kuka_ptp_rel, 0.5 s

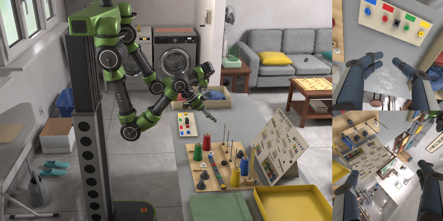R joints 6 5 138 3 -106 -76, 539 -164 1232, 62 61 -50, -20 74 64, 126, tips 0 -75 146, 12 74 147, -12 74 147. L joints 13 21 89 -42 -107 -101, 553 408 1023, 0 -1 -100, -28 96 -1, 20, tips 0 19 146, 12 -18 147, -12 -18 147. Torso joints 763. Base. Camera 349 -1610 1932, -2 89 -45, 100 2 0

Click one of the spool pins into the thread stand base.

R: PTP_REL {A1 -0.54, A2 -0.25, A3 0.72, A4 -0.44, A5 -0.30, A6 0.25}
L: PTP_REL {A1 0.40, A2 -0.32, A3 0.58, A4 0.20, A5 0.10, A6 -0.35}
L: GRIP(19.9)
SET_base({forward 16.4, left -64.6, turn_left -13.66})
